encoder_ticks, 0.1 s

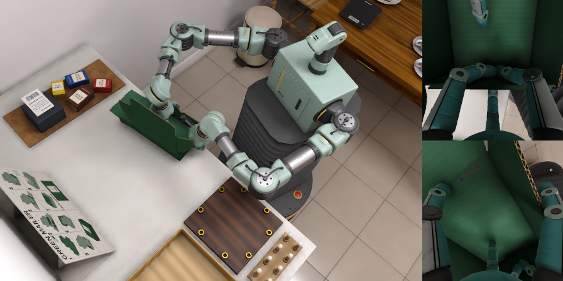R joints 87 38 -93 87 132 -116 -52, 509 -244 24, -18 -7 -98, -76 64 9, 142, tips 0 -80 148, 71 41 147, -72 42 147. L joints 84 11 -89 100 -130 88 -61, 471 -91 38, 14 -29 -95, -59 -79 16, 6, tips 0 12 143, 7 2 139, -13 -7 141. Torso joints 254. Base. Camera 953 569 1489, -33 -38 -86, -86 50 11
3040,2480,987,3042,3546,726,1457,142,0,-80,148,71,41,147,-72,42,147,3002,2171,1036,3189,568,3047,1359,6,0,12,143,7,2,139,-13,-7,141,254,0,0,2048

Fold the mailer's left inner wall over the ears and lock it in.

3034,2468,973,3024,3550,712,1453,135,0,-86,145,69,40,147,-61,37,151,3026,2120,1000,3106,619,3094,1295,9,0,-6,132,-13,7,124,15,9,121,253,0,0,2048
